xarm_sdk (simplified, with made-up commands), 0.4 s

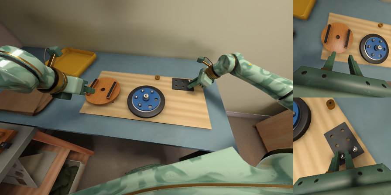R 502 -359 36, 30 38 -88, 78 -63 0, 17. L 471 152 175, 44 -21 -87, -43 -90 0, 39. Camera 161 -17 501, 55 -13 -82, -23 -97 0
right.set_servo_cartesian([502.0, -358.9, 35.9, -179.9, -28.9, 51.2])
right.set_gripper_position(129)
left.set_servo_cartesian([471.1, 152.5, 175.0, 179.9, -29.1, -25.1])
left.set_gripper_position(302)

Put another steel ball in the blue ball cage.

right.set_servo_cartesian([500.3, -352.4, 59.5, -179.9, -28.9, 52.6])
right.set_gripper_position(98)
left.set_servo_cartesian([471.2, 152.5, 175.0, 179.9, -29.1, -25.1])
